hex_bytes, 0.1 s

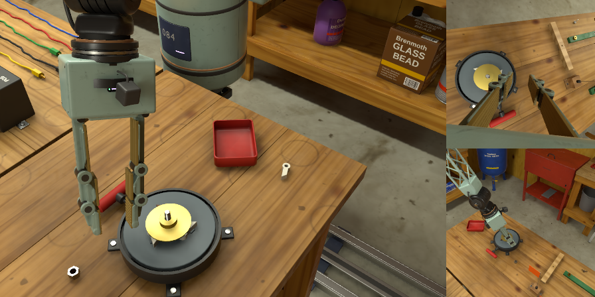R -173 540 405, -4 89 -45, -89 -24 -39, 44. Camera 660, 0 70 71, 100 1 0

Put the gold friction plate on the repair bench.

8087CF7DB7D3844877BFC
